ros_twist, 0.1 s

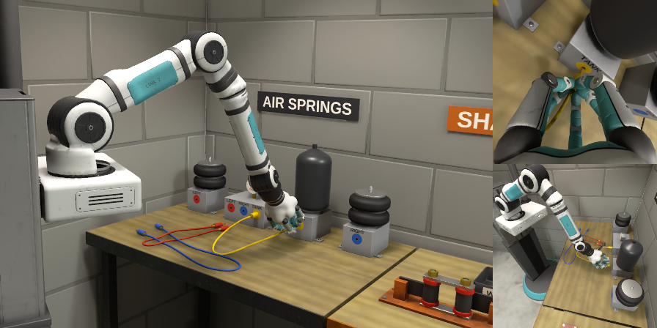R 734 156 62, 62 31 -72, 23 -95 -21, 10, tips 0 -13 144, 11 -4 144, 6 9 144, -7 13 145, -14 -8 146. Base. Camera -171 -1192 591, 47 86 -20, 88 -47 3

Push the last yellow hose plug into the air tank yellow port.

twist: {linear: {x: 0.018, y: 0.004, z: -0.001}, angular: {x: 0.00, y: 0.00, z: 0.00}}
gripper: {position: 0.000}
thumb: {thumb_x: 0.000, thumb_y: 0.000, thumb_z: 0.000}
index: {index_x: 0.000, index_y: 0.000, index_z: 0.000}
middle: {middle_x: 0.000, middle_y: 0.000, middle_z: 0.000}
ring: {ring_x: 0.000, ring_y: 0.000, ring_z: 0.000}
little: {little_x: 0.000, little_y: 0.000, little_z: 0.000}
cmd_vel: {linear: {x: 0.000, y: 0.000}, angular: {z: 0.00}}
